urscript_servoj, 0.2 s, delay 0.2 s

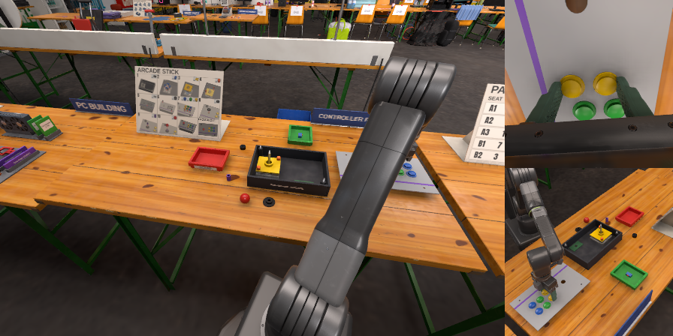R joints 8 49 59 0 72 -114, 667 -151 40, 0 0 -100, 96 28 0, 67. Torso joints 380. Base. Camera -92 37 569, 67 33 -67, 45 -90 0
servoj([0.1387, 0.8547, 1.0219, -0.0020, 1.2636, -1.9927])
rq_move(99)
set_torso([0.380])
set_base([0.000, 0.000, 0.0000])

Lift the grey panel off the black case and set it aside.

servoj([0.1388, 0.8587, 1.0266, -0.0018, 1.2560, -1.9928])
rq_move(64)
set_base([0.000, 0.000, 0.0001])
